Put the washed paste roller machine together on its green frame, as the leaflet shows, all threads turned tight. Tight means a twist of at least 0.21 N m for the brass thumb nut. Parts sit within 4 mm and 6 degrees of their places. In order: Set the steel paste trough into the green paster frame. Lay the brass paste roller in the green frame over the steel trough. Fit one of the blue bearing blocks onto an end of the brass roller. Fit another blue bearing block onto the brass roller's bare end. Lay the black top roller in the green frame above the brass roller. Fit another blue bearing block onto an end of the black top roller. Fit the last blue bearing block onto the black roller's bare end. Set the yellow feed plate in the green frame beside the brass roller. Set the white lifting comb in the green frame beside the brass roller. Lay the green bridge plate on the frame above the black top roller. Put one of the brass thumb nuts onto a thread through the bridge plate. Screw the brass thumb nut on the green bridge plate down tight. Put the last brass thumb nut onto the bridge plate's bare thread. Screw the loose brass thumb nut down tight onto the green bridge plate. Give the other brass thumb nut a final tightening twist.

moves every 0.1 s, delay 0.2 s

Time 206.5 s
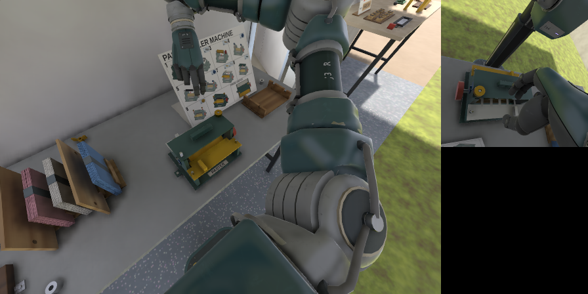C557 R479577354500600501528501404036t515521624i524572625m507573625r490540566l479539559e540532339 E461557

R491488507500460499500e460457479
R489490511500459500500e465470482
R487491515500459500500e471481486
R485491519500459500500e477491491
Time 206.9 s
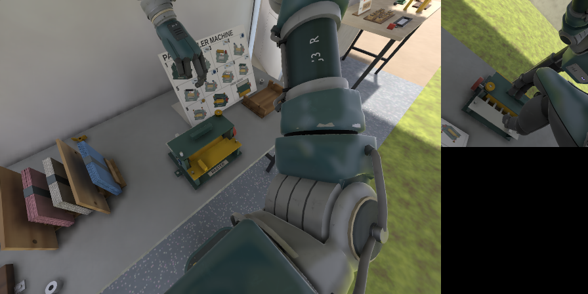C557 R476572356500600501577500436036t515521624i524572625m507573625r490540566l479539559e525514332 E461557

R482491525500459500500e480498495
R478491530500459500500e481501497
R475490534500459500500e482502498
R474490536500459500500e485502498
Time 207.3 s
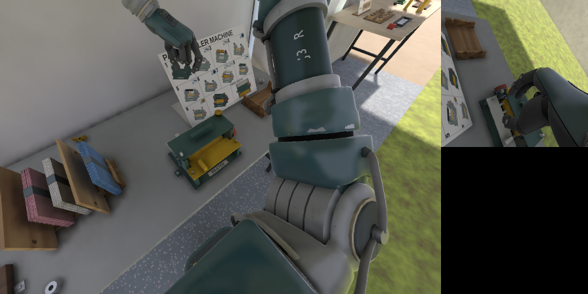C557 R469567366500600500599500490036t515521624i524572625m507573625r490540566l479539559e514508328 E461557

R474490538500459500500e488504499
R474489538501459501500
R474490538501459501500e498510506
R474490537501460501500e501515510
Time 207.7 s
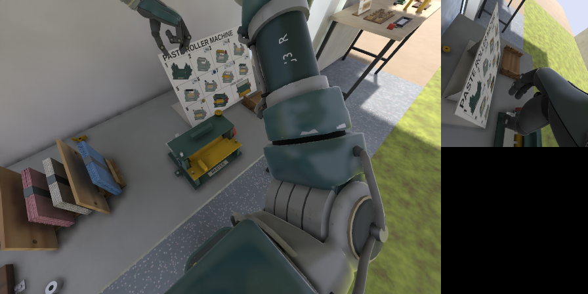C557 R459563382501600499588500547036t515521624i524572625m507573625r490540566l479539559e507510327 E461557

R477492533501465501500e502517511
R482493527501471501500
R487495520501478501500
R490496514501484501500
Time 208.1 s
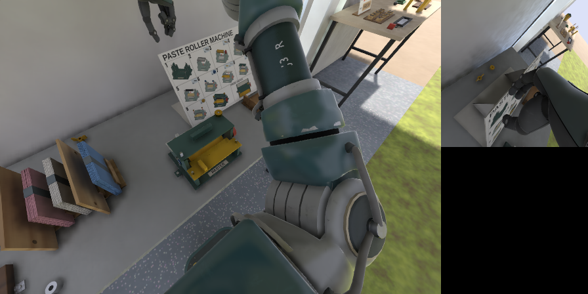C557 R449558396501600500552500586036t515521624i524572625m507573625r490540566l479539559e506515330 E461557

R494498507500491501500
R498500502
hold
hold
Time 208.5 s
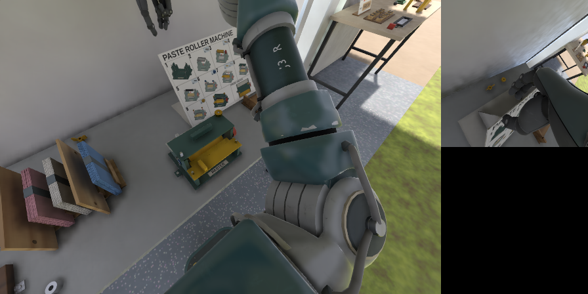C557 R445557402501600500534500594036t515521624i524572625m507573625r490540566l479539559e506517331 E461557

hold
hold
R500500498
R500500497
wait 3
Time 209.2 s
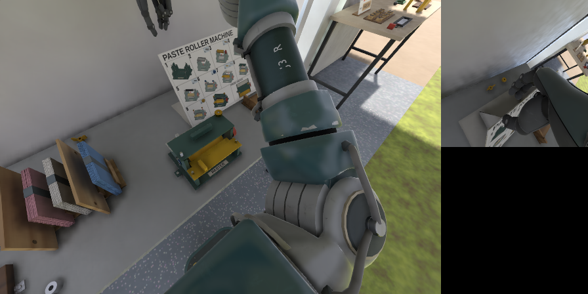C557 R445557402500600500534500594036t515521624i524572625m507573625r490540566l479539559e506517331 E461557

Rt500499500i499502501m500499500
Rt500492501i498510502m499490494
Rt500481501i496522501m498478479
Rt501475500i495526499m499474460
Rt500476498i494522497m501483462
Rt500485497i495511497
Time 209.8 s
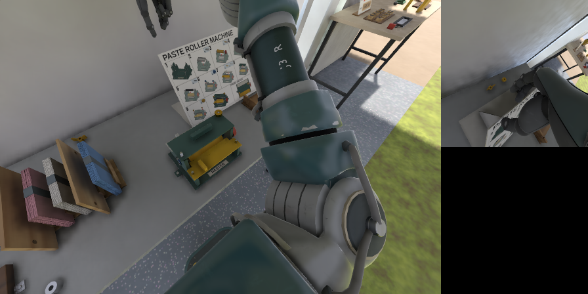C557 R445557402500600500534500594041t515516625i522579627m506565621r490540566l479539559e506517331 E461557

Rt500493498m501500489
hold
hold
R503500488501509504500t500502501i500498501m500500499
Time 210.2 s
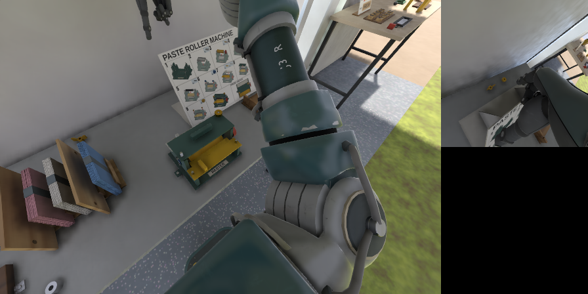C557 R445557402500600500534500594070t515489623i515605624m506543577r490540566l479539559e506517331 E461557

R505501476501519508500t500506501
R508501465500529512500i500496501
R509502461498535514500t500506502i500495502
R510502459496537515500t500514503i500486503m500500498r500501498l500500499
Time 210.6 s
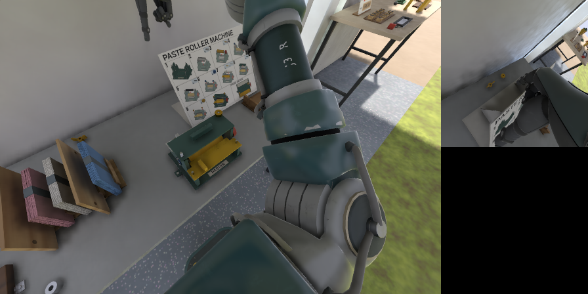C557 R446557399496600501542501591070t515489623i515604624m506544575r490540566l479539559e509515331 E461557

R509502460495537515500t500502500i500494500m500500499r500501500l500500501
R509502462492537515500t500504499l500500501e514495499
R508502464490536515500t500503499i500500499m500500501r500500501
R508502465489536514500i500497499
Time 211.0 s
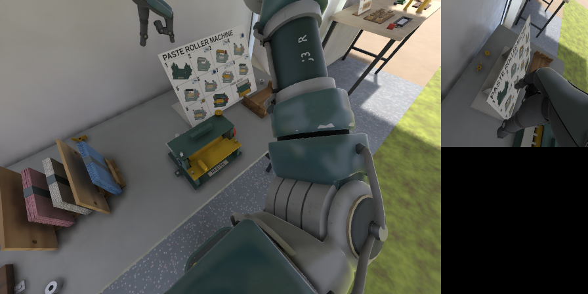C557 R449558384477597505578516560054t515500626i515593627m506544573r490540565l479539559e516512331 E461557

R508502466487535514500t500505499i500496500
R507502469485534514500t500506499i500496500
R506502471484534513500t500503499i500494500
R505502473482533513500t500502500e525506503
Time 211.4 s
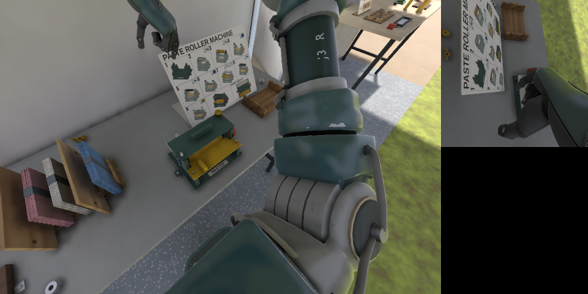C557 R452559368459591509591541504048t515505625i515590625m506544574r490541566l479539560e524512332 E461557

R505502474481532513500t500504500i500494500
R505501476481532513500i500495500
R504502478480531512500t500506500i500495500
R504502481478531511500t500503500i500495500
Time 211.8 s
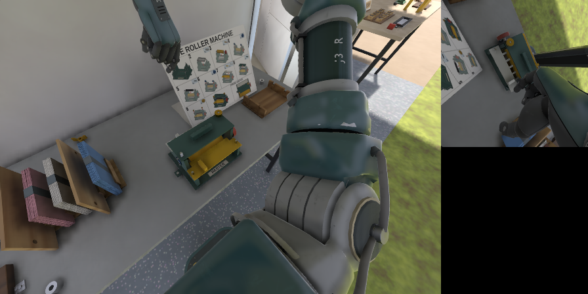C557 R454559357447584511571551452039t515509625i515584625m506544574r490541566l479539560e534515333 E461557

R503502483477530511500t500503500i500495500
R503501485477529511500t500503500e533517498
R503501487477529510500t500504500
R502500489477529509500t501507499i501492499m500500499r500500499l500500499
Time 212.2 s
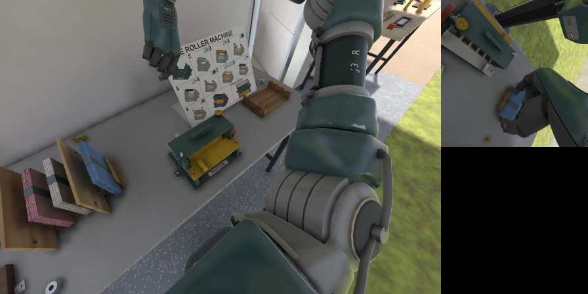C557 R455560350440579512538542417032t515514624i515578625m506544574r490540566l479539560e548522334 E461557

R501501492477527507500t500501500i500499500m499500500r500499500
R501501495481522506500i500502500m500500501
R500501497486516504500m500500501
R500500497492509502500
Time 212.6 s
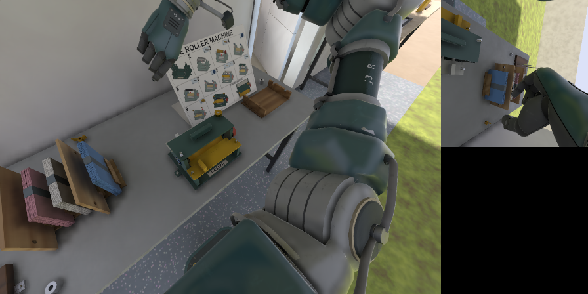C557 R456560345435575513490509401023t515520624i516572625m506544574r490540566l478539559e560529332 E461557

Rr500501500
hold
hold
B500499500
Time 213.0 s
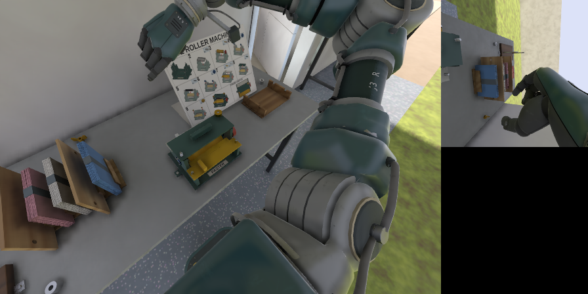C557 R456560344434574513475495403027t515518624i515575625m506544575r490540566l478539559e565533331 E461557

B501495500
B502490500
B504484500
B506479500
B508475500
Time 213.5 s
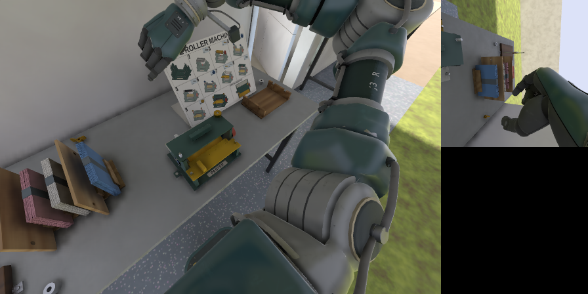C557 R456560344434574513475495403027t515518624i515575625m506544575r490540566l478539559e565533331 E461557

B509470500
B510466499
B510462499
B511458500
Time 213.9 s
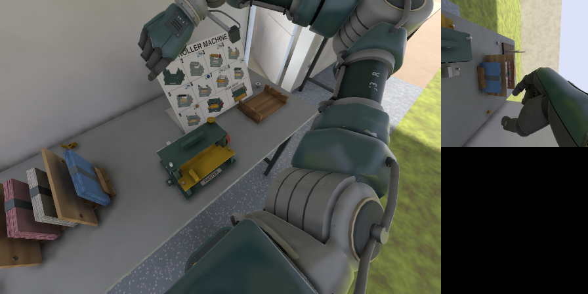C557 R456560344434574513475495403027t515518624i515575625m506544575r490540566l478539559e565533331 E461557

B513455500
B514452500
B514450499
B514448500
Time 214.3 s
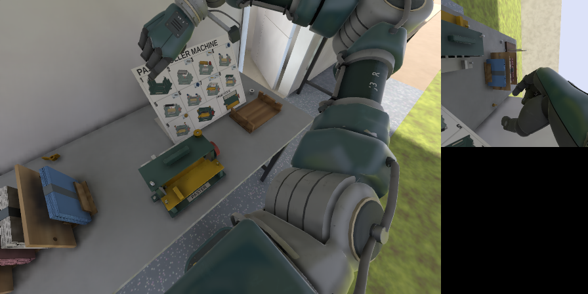C557 R456560344434574513475495403027t515518624i515575625m506544575r490540566l478539559e565533331 E461557

B515447500
B515447500
B515447499
B515446499
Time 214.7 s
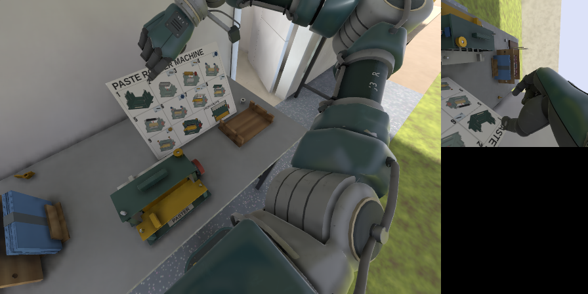C557 R456560344434574513475495403027t515518624i515575625m506544575r490540566l478539559e565533331 E461557

B515447500
B515448500
B514450500
B514453500
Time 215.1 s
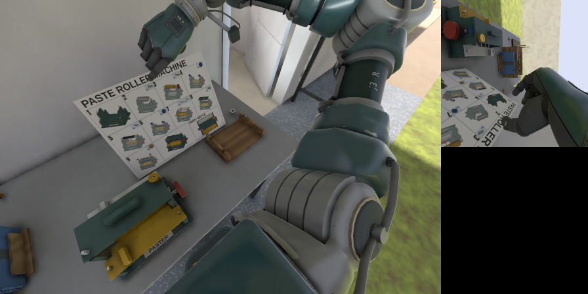C557 R456560344434574513475495403027t515518624i515575625m506544575r490540566l478539559e565533331 E461557

B513456500
B512459499
B510462500
B509466500
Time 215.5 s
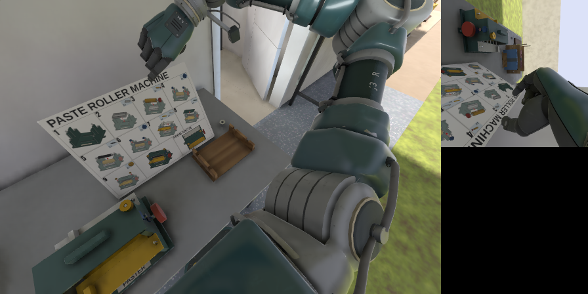C557 R456560344434574513475495403027t515518624i515575625m506544575r490540566l478539559e565533331 E461557

B508470500
B507475499
B506480500
B505486500
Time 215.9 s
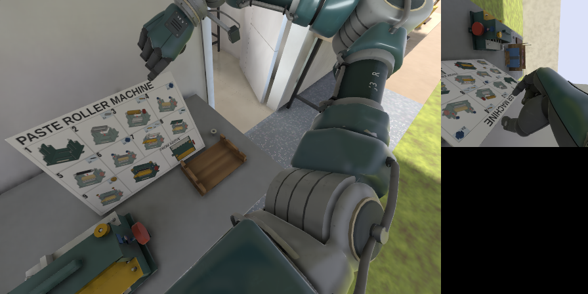C557 R456560344434574513475495403027t515518624i515575625m506544575r490540566l478539559e565533331 E461557

B503491500
B501496500
hold
hold
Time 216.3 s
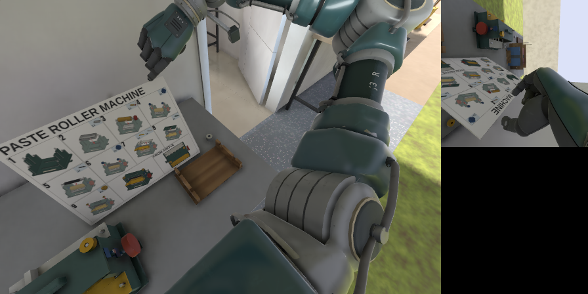C557 R456560344434574513475495403027t515518624i515575625m506544575r490540566l478539559e565533331 E461557

hold
hold
R485503515500499501500
R470505530
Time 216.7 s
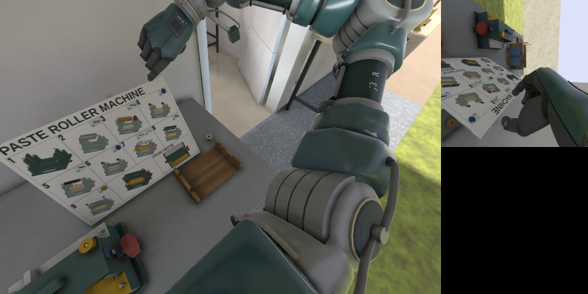C557 R456560344434574513475495403027t515518624i515575625m506544575r490540566l478539559e565533331 E461557

R462507538501499501500
R464507538502499502500
R466508535501498503500
R469511532501499502500e454503510
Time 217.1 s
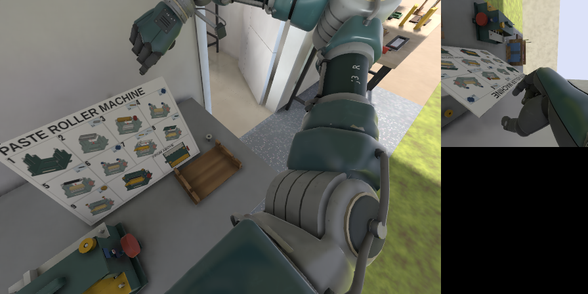C557 R446561354433574512476494403027t515518624i515575625m506544575r490540566l478539559e553531336 E461557

R473517526501499502500
R478523519
R484532512501500501500
R488539506
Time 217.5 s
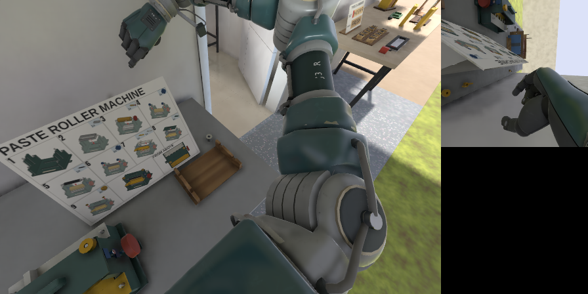C557 R433566368431571511479495402027t515518624i515575625m506544575r490540566l478539559e534533340 E461557

R492545501
R494547498
R496547496
R496547496e495519502
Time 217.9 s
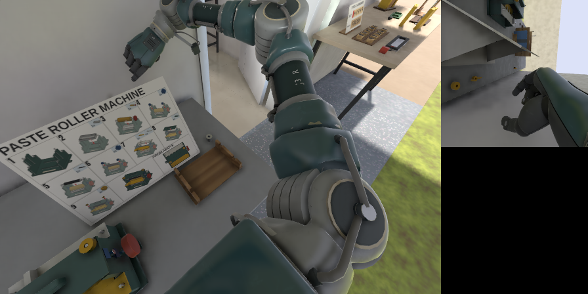C557 R428579372430571511479495402027t515518624i515575625m506544575r490540566l478539559e527541342 E461557

R496546496e492518502
R495543496
R495539496
R494534495
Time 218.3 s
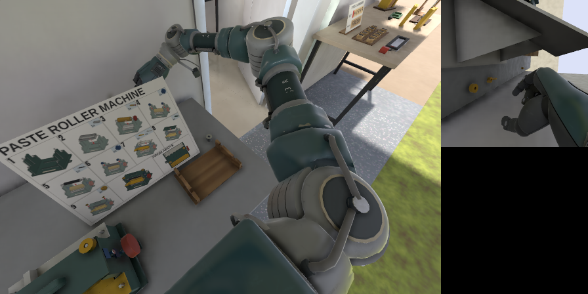C557 R425601372430571511479495402027t515518624i515575625m506544575r490540566l478539559e524550343 E461557

R493531493
R493529491
R493527491
R493524492
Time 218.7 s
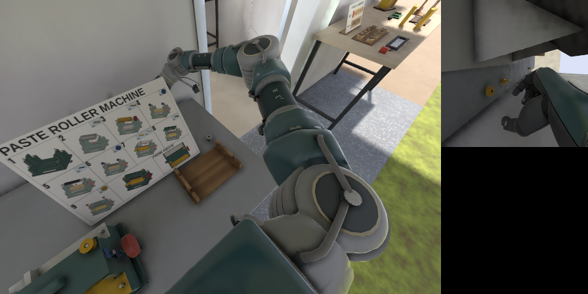C557 R423617370430571511479495402027t515518624i515575625m506544575r490540566l478539559e521558344 E461557

R495515495
R498505497
hold
hold
